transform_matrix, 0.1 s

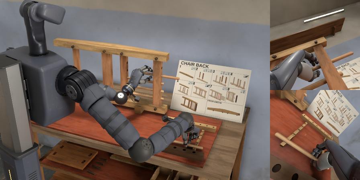R 522 -441 33, 1 0 -100, 96 26 1, 11, tips 15 33 125, 24 59 125, 7 59 126, -10 40 66, -22 39 59. L 681 -91 257, 98 -15 -13, -13 -4 -99, 20, tips 15 -29 124, 24 -65 126, 7 -65 126, -10 -40 66, -21 -40 59. Base. Camera -703 -1148 1000, 69 58 -43, 64 -77 -1
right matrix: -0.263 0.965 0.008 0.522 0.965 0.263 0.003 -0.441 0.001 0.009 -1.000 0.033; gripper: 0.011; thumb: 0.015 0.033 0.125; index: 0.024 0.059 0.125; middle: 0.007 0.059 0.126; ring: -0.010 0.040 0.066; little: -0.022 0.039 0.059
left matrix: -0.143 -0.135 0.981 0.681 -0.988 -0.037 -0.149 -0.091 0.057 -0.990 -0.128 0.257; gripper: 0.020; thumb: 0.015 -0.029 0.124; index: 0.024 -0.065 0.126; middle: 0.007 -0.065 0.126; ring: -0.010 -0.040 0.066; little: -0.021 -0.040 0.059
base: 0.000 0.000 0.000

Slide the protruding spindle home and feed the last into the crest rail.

right matrix: -0.263 0.965 0.008 0.522 0.965 0.263 0.003 -0.441 0.001 0.008 -1.000 0.033; gripper: 0.000; thumb: 0.015 0.038 0.123; index: 0.023 0.058 0.125; middle: 0.006 0.056 0.124; ring: -0.010 0.040 0.065; little: -0.021 0.038 0.059
left matrix: -0.143 -0.135 0.980 0.681 -0.988 -0.037 -0.150 -0.091 0.057 -0.990 -0.128 0.257; gripper: 0.011; thumb: 0.015 -0.034 0.124; index: 0.024 -0.059 0.126; middle: 0.007 -0.059 0.126; ring: -0.010 -0.040 0.065; little: -0.022 -0.040 0.059
